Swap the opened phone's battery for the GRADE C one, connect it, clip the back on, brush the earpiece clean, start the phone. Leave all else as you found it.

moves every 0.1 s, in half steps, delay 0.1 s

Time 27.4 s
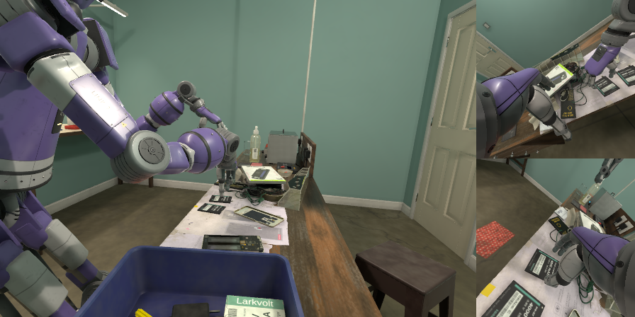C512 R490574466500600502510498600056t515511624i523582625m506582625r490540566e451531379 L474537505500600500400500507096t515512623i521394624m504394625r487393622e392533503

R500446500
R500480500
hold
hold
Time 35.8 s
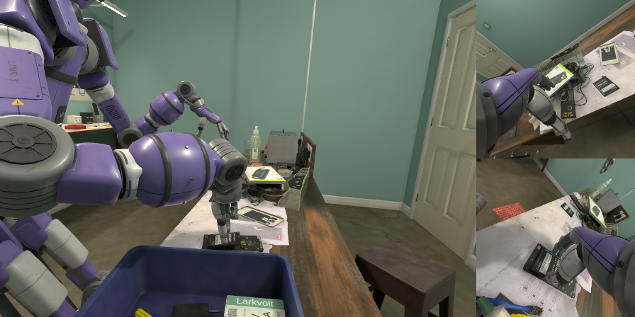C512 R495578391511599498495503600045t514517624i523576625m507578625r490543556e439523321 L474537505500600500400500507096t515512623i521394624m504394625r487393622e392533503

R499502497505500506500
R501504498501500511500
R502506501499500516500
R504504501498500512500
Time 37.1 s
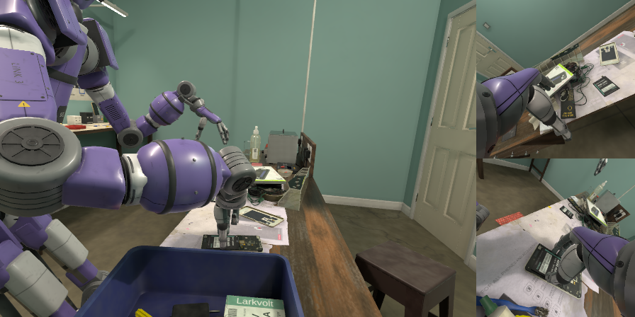C512 R495579390501600502495498600048t515516624i523579625m507579625r490541563e440523323 L474537505500600500400500507096t515512623i521394624m504394625r487393622e392533503

Ri500501500
hold
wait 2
R500490500
R500476500
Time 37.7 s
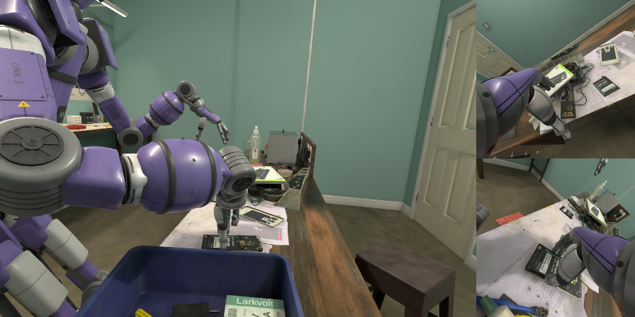C512 R495579390501600502495498600054t515512624i524581625m506581625r490540566e440523323 L474537505500600500400500507096t515512623i521394624m504394625r487393622e392533503

R500462500
R500456500
R501468498
hold
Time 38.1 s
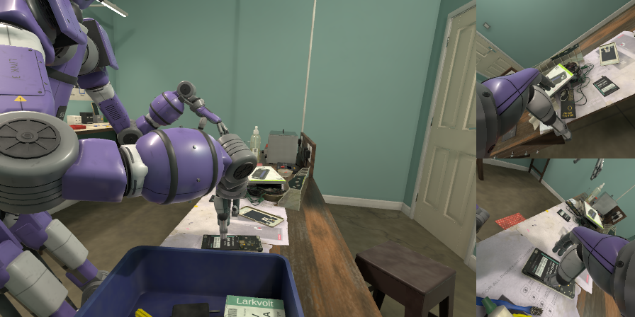C512 R495572390501600502495498600054t515512624i524581625m506581625r490540566e441521321 L474537505500600500400500507096t515512623i521394624m504394625r487393622e392533503

hold
hold
Rt505502501i500503500
Rt529516499i501516499m500512502r500499507
Rt550540487i502537491m500537499r498508533
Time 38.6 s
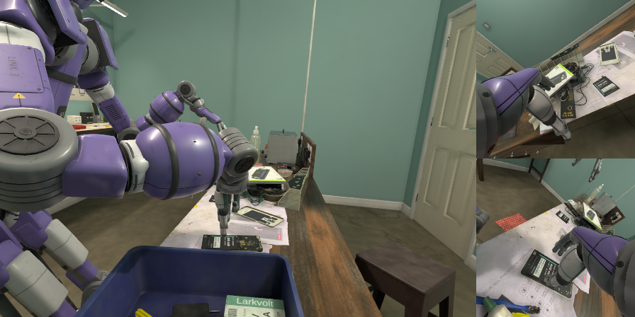C512 R495571390501600502495498600054t515512624i524582625m506581625r490540566e441520321 L474537505500600500400500507096t515512623i521394624m504394625r487393622e392533503

Rt550561469i502548481m499558487r495549553
Rt523570456i502544475m498553480r492593533
Rt492558460i501526481r493591503
Rt484533477r499556483
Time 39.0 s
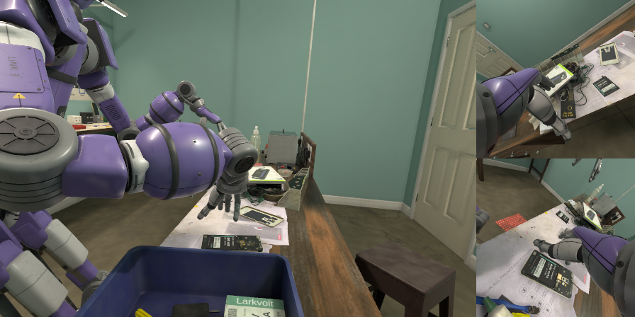C512 R495571390501600502495498600049t575570598i526631609m506637616r484583621e441520321 L474537505500600500400500507096t515512623i521394624m504394625r487393622e392533503

Rt490511493i499499501m499502498
Rt497494505i493477518m499478513r501495503
Rt494478513i490445529m499430514r502454516
Rt482465512i493419522m501403481r505413496
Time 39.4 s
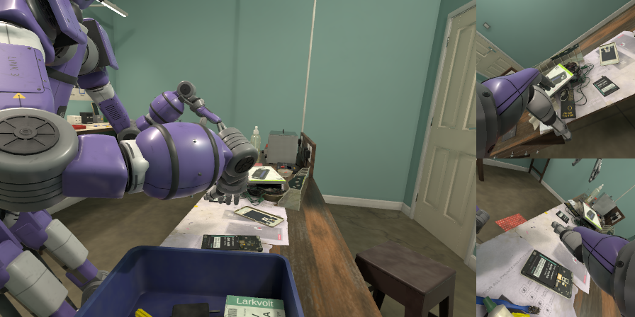C512 R495571390501600502495498600024t560601577i524636605m504644611r483637605e441520321 L474537505500600500400500507096t515512623i521394624m504394625r487393622e392533503

Rt470456502i498428507m503422453r507414459
Rt470462493i501458498m502464454r506448451
Rt481476493i500488498
Rt491489497i499499500m500499494
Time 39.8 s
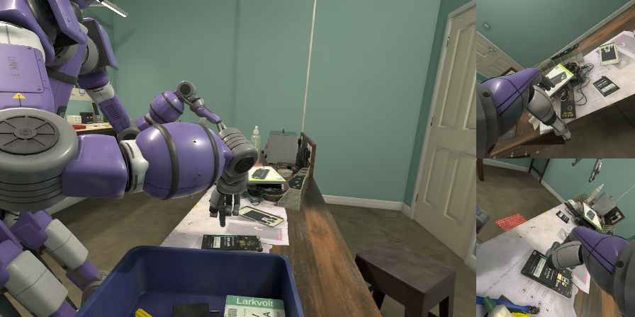C512 R495571390501600502495498600000t532557586i518552626m506545580r490541579e441520321 L474537505500600500400500507096t515512623i521394624m504394625r487393622e392533503

Rt498498498i500498499r500500494
R500502500503508499500t498498499i500496499r500501495
R500504500505522497500t498498498
R499504497506532495500i500498499
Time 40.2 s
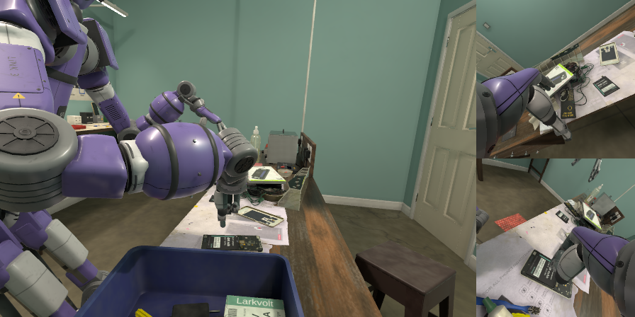C512 R495571390501600502497498600000t523546582i517550625m506544575r490540567e441520320 L474537505500600500400500507096t515512623i521394624m504394625r487393622e392533503

R499506497506536494500
R499506497508536494500t499500500
R499508497508536496500
R501506498508536496500
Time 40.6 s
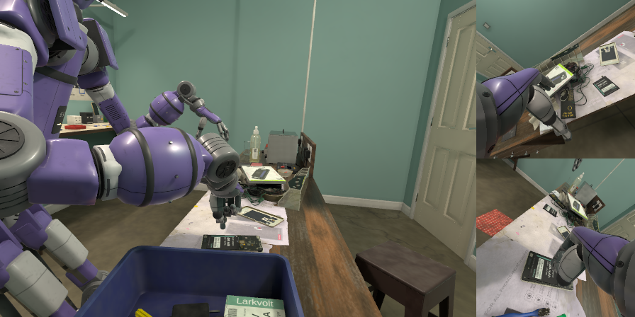C512 R495572390506600506522493597000t521544580i517548624m506544575r490540566e433521316 L474537505500600500400500507096t515512623i521394624m504394625r487393622e392533503

R500506500508536494500
R498506499508536494500
R498506499508536494500
R500506500506536494500
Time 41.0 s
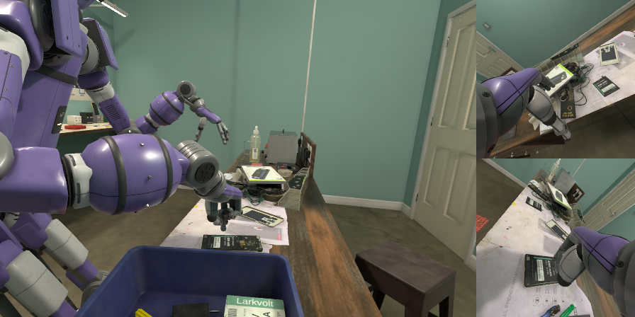C512 R495573390511599510547486587000t521544580i517548624m506544575r490540566e425524315 L474537505500600500400500507096t515512623i521394624m504394625r487393622e392533503

R500506500506536495500e447538527
R498506499508536496500
R498508499508534494500
R498508499506534494500
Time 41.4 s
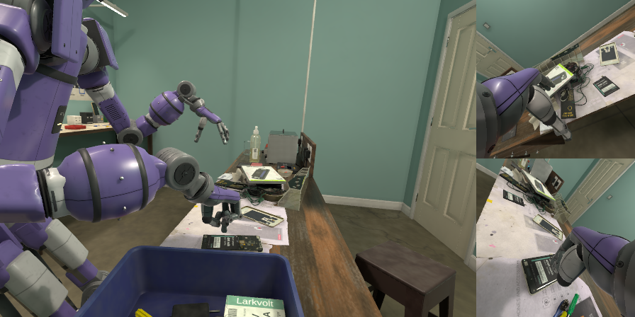C512 R495574390517598512568480571000t521544580i517548624m506544575r490540566e414531319 L474537505500600500400500507096t515512623i521394624m504394625r487393622e392533503

R500506500506536494500
R500506500506536495500
R500508500506536495500
R498510499506534495500
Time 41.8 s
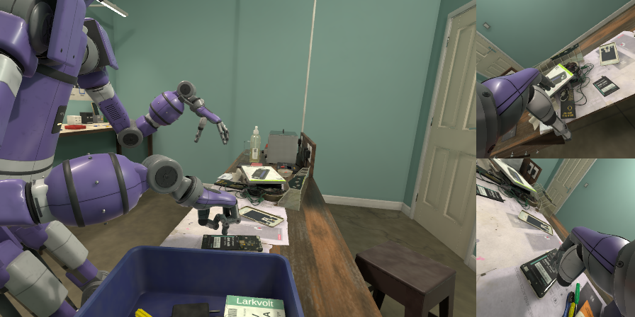C512 R496576390524596511583473550000t521544580i517548624m506544575r490540566e402539331 L474537505500600500400500507096t515512623i521394624m504394625r487393622e392533503

R498512499506530495500
R498512499503520497500
R500514500501510498500
R500514500
